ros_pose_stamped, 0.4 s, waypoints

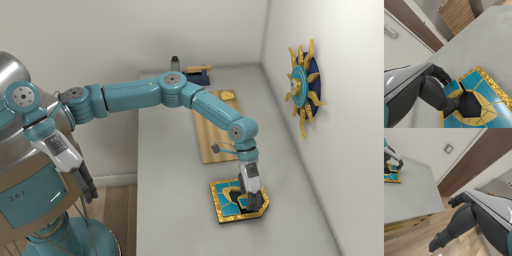R 404 66 319, 0 0 -100, 100 0 0, 96, tips 15 -12 123, 21 106 124, 4 106 125. L 620 457 56, 0 0 -100, -89 45 0, 42, tips 15 -18 124, 24 -75 125, 7 -77 125. Camera 947 -83 966, -52 49 -70, 71 71 -2
right_pose: {position: {x: 0.4040, y: 0.0663, z: 0.3190}, orientation: {x: -0.707, y: -0.707, z: 0.000, w: 0.000}}
right_gripper: {position: 0.0960}
right_thumb: {thumb_x: 0.0150, thumb_y: -0.0120, thumb_z: 0.1231}
right_index: {index_x: 0.0212, index_y: 0.1056, index_z: 0.1243}
right_middle: {middle_x: 0.0040, middle_y: 0.1063, middle_z: 0.1253}
left_pose: {position: {x: 0.6201, y: 0.4571, z: 0.0555}, orientation: {x: 0.525, y: -0.851, z: 0.002, w: 0.001}}
left_gripper: {position: 0.0423}
left_thumb: {thumb_x: 0.0153, thumb_y: -0.0184, thumb_z: 0.1241}
left_index: {index_x: 0.0240, index_y: -0.0748, index_z: 0.1248}
left_middle: {middle_x: 0.0068, middle_y: -0.0767, middle_z: 0.1253}

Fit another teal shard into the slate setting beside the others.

right_pose: {position: {x: 0.4041, y: 0.0660, z: 0.3187}, orientation: {x: -0.706, y: -0.708, z: 0.000, w: 0.000}}
left_pose: {position: {x: 0.6201, y: 0.4572, z: 0.0495}, orientation: {x: 0.525, y: -0.851, z: 0.002, w: -0.001}}
left_gripper: {position: 0.0282}
left_thumb: {thumb_x: 0.0151, thumb_y: -0.0239, thumb_z: 0.1233}
left_index: {index_x: 0.0239, index_y: -0.0730, index_z: 0.1245}
left_middle: {middle_x: 0.0067, middle_y: -0.0725, middle_z: 0.1246}
